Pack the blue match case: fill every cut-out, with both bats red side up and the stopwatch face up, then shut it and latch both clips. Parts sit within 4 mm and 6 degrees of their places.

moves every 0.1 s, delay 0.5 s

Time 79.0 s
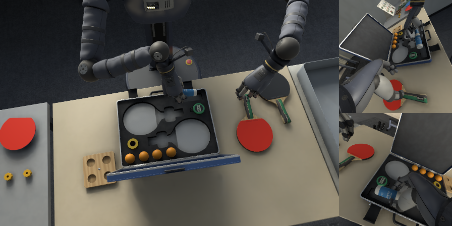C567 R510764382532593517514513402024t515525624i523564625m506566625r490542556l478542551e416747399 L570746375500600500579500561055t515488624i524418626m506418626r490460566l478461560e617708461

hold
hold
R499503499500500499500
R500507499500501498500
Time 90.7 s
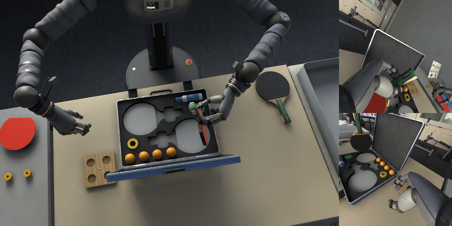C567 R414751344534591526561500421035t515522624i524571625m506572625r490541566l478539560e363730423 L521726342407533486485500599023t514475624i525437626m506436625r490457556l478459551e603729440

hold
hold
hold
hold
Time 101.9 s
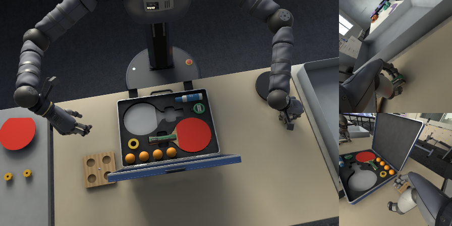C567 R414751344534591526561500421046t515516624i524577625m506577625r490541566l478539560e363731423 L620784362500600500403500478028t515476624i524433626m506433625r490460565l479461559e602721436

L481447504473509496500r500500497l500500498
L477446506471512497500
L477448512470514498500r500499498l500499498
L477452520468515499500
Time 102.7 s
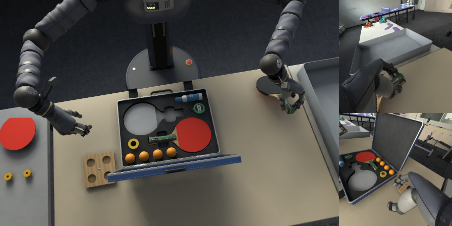C567 R414751344534590526561500421046t515516624i524577625m506577625r490541566l478539560e363731423 L612755363503587451400500493026t515474624i524433625m506434625r491460559l479460553e615713456

R505496501501500499500 L498472545476517507500r500498499e481487582
R514489502503502495500 L490465531485518507500e480495557
R526481503505503490500 L481458512492518506500e488495530
R537474504508504486500 L472457495498519504500e497483503
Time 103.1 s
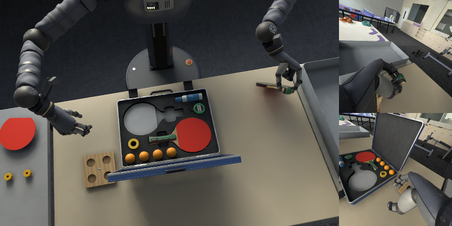C567 R414751344534590526561500421046t515516624i524577625m506577625r490541566l478539560e363731423 L604736375486553416401500516026t515474624i524433625m506434625r490459557l479459552e621710485

R543469505509505483500 L465457486501520503500e503476487
R547468506510505482500 L460460484502519503500
R548466507510505482500 L457462484500518503500
R548465507510505482500 L454467483499517504500
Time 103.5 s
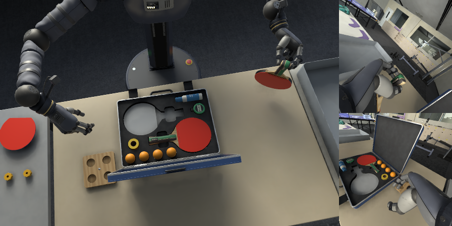C567 R418747345539588528560499420046t515516624i524577625m506577625r490541566l478539560e363730423 L600721390461523411408499540026t515474624i524433625m506433625r490457556l478458551e614705518

R548466507510505481500 L451473483498516504500
R548467507510505481500 L448479482496514503500
R548467507511505482500e513506491 L446484482496513503500
R549466507511505482500e515506490 L445487481496512503500
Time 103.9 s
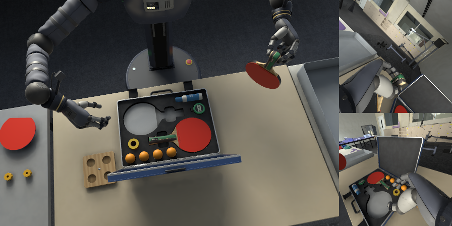C567 R438733348561571535554496416046t515516624i524577625m506577625r490541566l478539560e367732419 L583703386437522426423494564026t515474624i524433625m506433625r490457556l478458551e615697515

R549467508510505481500e517506489 L445489481495511503500
R549467508510506481500 L445490481495510504500e490530436
R547468508510506482500 L445490482495510504500e484523438
R546471509509505484500 L445489483495511503500
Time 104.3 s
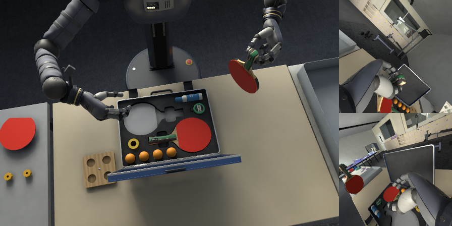C567 R459718351579547539546495411046t515516624i524577625m506577625r490541566l478539560e372736415 L561693379421516441440493579026t515474624i524433625m506433625r490457556l478458551e620704498

R540478509506503488500 L452491485496510502500
R531487508504502493500 L464493488497507502500
R519495506502501497500 L478496493498504502500
R508498504
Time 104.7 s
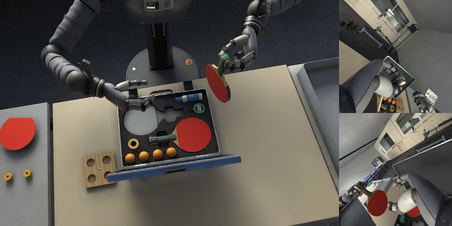C567 R481702354591517537538498408046t515516624i524577625m506577625r490541566l478539560e380738410 L537688371412508454454496589026t515474624i524433625m506433625r490457556l478458551e618719470

L498499501
hold
hold
hold
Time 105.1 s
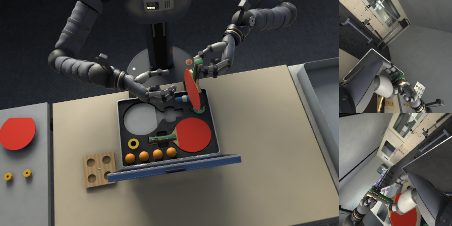C567 R497694357594500534534500406046t515516624i524577625m506577625r490541566l478539560e388738404 L519684365406503466466500594026t515474624i524433625m506433625r490457556l478458551e610725448

hold
hold
hold
R513499505499500501500
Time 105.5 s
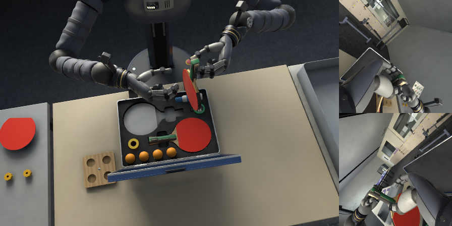C567 R498694358594500534534500406046t515516624i524577625m506577625r490541566l478539560e389738404 L517684365406503466466500594026t515474624i524433625m506433625r490457556l478458551e608726446

R526498510499500503500
R530498512
R526499510500500502500
R522500509
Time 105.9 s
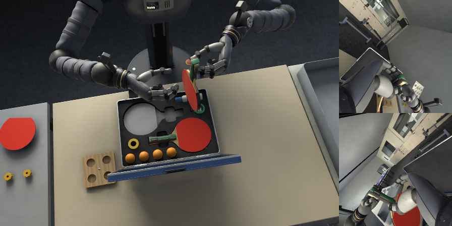C567 R498694358594500534534500406046t515516624i524577625m506577625r490541566l478539560e389738404 L517684365406503466466500594026t515474624i524433625m506433625r490457556l478458551e608726446

R518500507
R511500505
hold
hold
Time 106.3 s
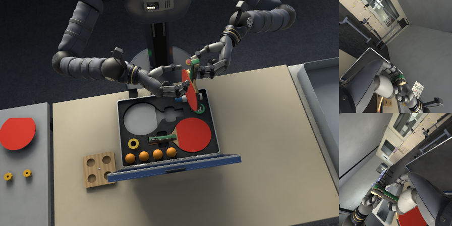C567 R508694361594503534534500406046t515516624i524577625m506577625r490541566l478539560e393736401 L517684365406503466466500594026t515474624i524433625m506433625r490457556l478458551e608726446

hold
Rt500505500i500496500m500496500 Lm499517492
Ri500495500m500495500
Rt500505500m500495500
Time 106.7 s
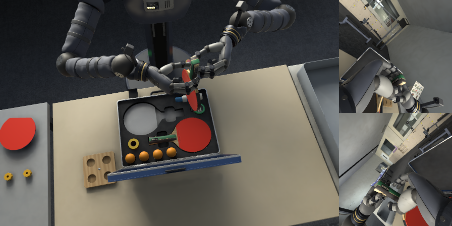C567 R514694364594504534534501406046t515516624i524577625m506577625r490541566l478539560e398735398 L517684365406503466466500594026t515474624i524433625m506433625r490457556l478458551e608726446

Rt500504500i500495500m500495500
Rt500504500i500496500m500495500
Ri500495500m500495500
Rt500504500i500495500m500495500
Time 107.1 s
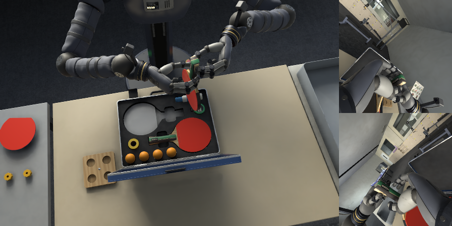C567 R514694364594504534534501406042t515518624i524575625m506576625r490541566l478539560e398735398 L517684365406503466466500594026t515474624i524433625m505434625r490457556l478458551e608726446

Rt500499500i500496500m500495500
Ri500495500m500495500
Rt501506499i500498499m500498499
Rt502519495i499494498m500494497r500500498l501500498
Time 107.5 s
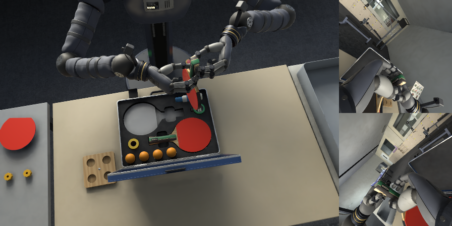C567 R514694364594504534534501406032t515523624i524569625m506569625r490541566l478539560e398735398 L517684365406503466466500594026t515474624i524433625m505434625r490457556l478458551e608726446

Rt503530490i498489496m499490495r500500497
Rt503532489i498486496m499487494l501500497
Rm499486494r500500497
Rr500500497l501500497
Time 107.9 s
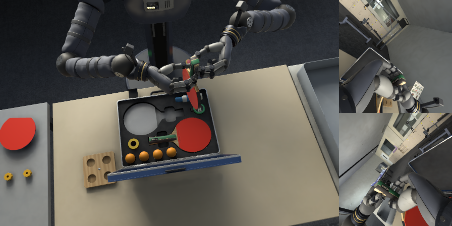C567 R514694364594504534534501406028t515522624i524565625m506564626r490541566l478539560e398735398 L517684365406503466466500594026t515474624i524433625m505434625r490457556l478458551e608726446

Ri498486495
Rr500500497l500501498
Rl500500498 Lt503476492i498512496m501512495
Lt501492498i499504499m500504499
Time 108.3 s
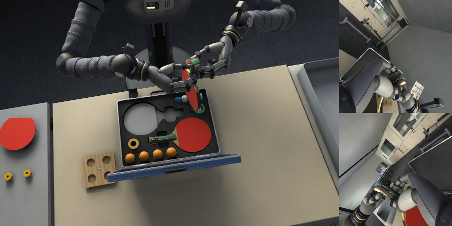C567 R514694364594504534534501406024t515526624i523565625m506564625r490540563l479539557e398735398 L517684365406503466466500594026t515474624i524433625m505434625r490457556l478458551e608726446

Rr500501497l500501498 L501500501t500501500i500499500m500499500
Lt500502500i500498500m499498500
Lt500503500i500497500m499497500
L500499500t500504500i500496500m499496500
Rr500501499l500501499 Lt501508500i500491500m500491500r500502504l500501502
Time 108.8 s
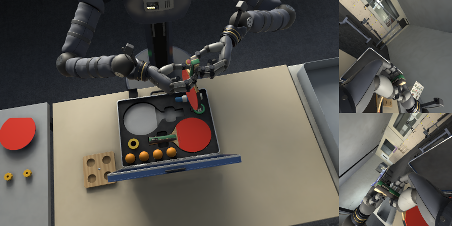C567 R514694364594504534534501406024t514526624i523564625m506564625r490540559l479539554e398735398 L517684365406503466466500594026t515474624i524433625m506434625r490457556l478458551e608726446

L500500500i500493500m501493500r500501504l500502505
Lt500504500r500502507l500501504
Lt500501500m501499500
Lr500500503l500500502
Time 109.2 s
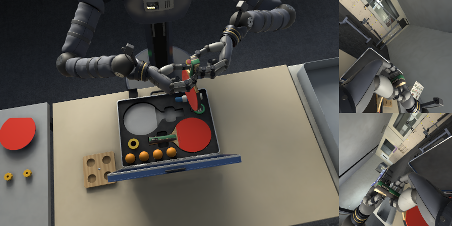C567 R514694364594504534534501406024t514526624i523564625m506564625r490541557l479541552e398735398 L518684365406502466466500594032t514477624i524430625m505430625r490457556l478458551e608726446

L501500501r500500502
L504500502r500500502
L513499505l501500502
L524500510r500500502
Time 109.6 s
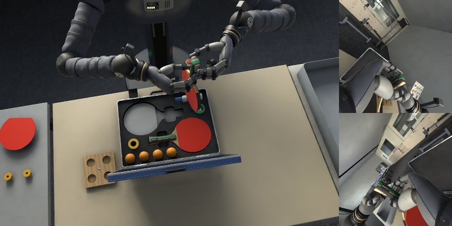C567 R514694364594504534534501406024t514526624i523564625m506564625r490542556l478541551e398735398 L518684365406503466466500594046t515484624i524422626m505423625r490459562l478460556e608726446

L533506516501500498500
R498500501 L536516521502501494500l500501501
R488506500499501502500 L531531526504502489500
R474512499498503504500 L525545529507503485500
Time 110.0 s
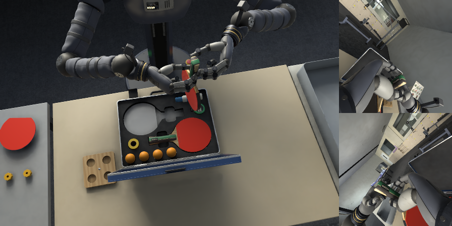C567 R514694364594504534534501406024t514526624i523564625m506564625r490542556l478541551e398735398 L519684366406503466466500594047t515484624i524422626m506423625r490459565l478460557e609726447

R459519497498505506500 L521552529508504483500
R451524497498505507500e455500526 L521554525507504481500
R448527498498505507500e454497530 L524555516507504477500
R448526498498505507500 L527555505507505474500
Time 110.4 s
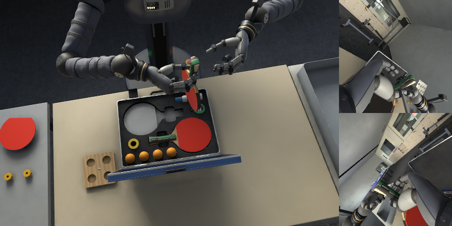C567 R513694364594504534534501406024t514526624i523564625m506564625r490542556l478541551e397735398 L533689373406509467467500594047t515484624i524422626m506423625r490459566l479461559e616721463

R448527497498505508500 L530553490507506472500
R449527497498505508500 L531550478506507470500
R450527497498505508500 L531546470505507470500e497519464
R455526497498505507500 L530542467505507471500
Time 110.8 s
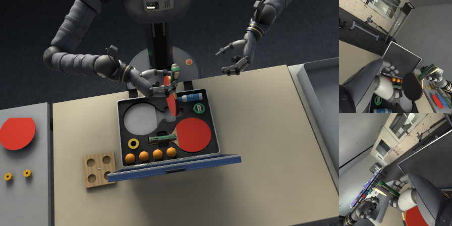C567 R496703362595514527528501404024t514526624i523564625m506564625r490542556l478541551e384736406 L543713384411536473471498596047t515484624i524422626m506423625r490459566l478461559e621712486

R469524499499503505500 L525534470504505475500
R484522500499502502500 L519525476502504481500
R495514500 L511513487501502489500
L504504496
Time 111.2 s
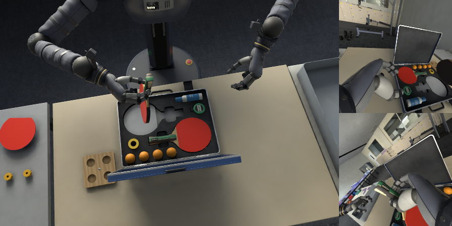C567 R473716361595525519519501402024t514526624i523564625m506564625r490542556l478541551e366734421 L557736379431571486479499598047t515484624i524422626m506423625r490459566l478461559e620715484

hold
hold
hold
hold
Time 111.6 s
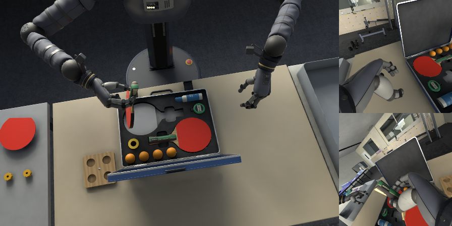C567 R462726360594531514515500401024t514526624i523564625m506564625r490542556l478541551e358732432 L567750368457590495486500599047t515484624i524422626m506423625r490459566l478461559e618721469

hold
hold
hold
R504509500500499505500
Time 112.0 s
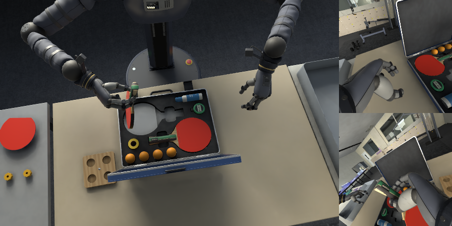C567 R462726360594531514515499401024t514526624i523564625m506564625r490542556l478541551e357732433 L568751368458591495486500599047t515484624i524422626m506423625r490459566l478461559e617722468

R510520501499498510500 L500500500
R518524503498498514500t505530489r499501499
R525523504498499517500
R531520505497499520500
R534520505497500522500
R536522506496500524500
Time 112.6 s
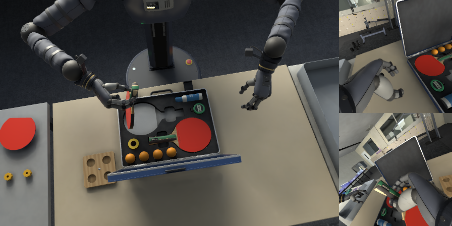C567 R462728360593533514515500401024t514526624i523564625m506564625r490542556l478541551e358732432 L568751368458591494486500599047t515484624i524422626m506423625r490459566l478461559e617722468

R535525505495501525500
R533528505494501525500
R530530505494501525500e543499468
R525533505493500525500
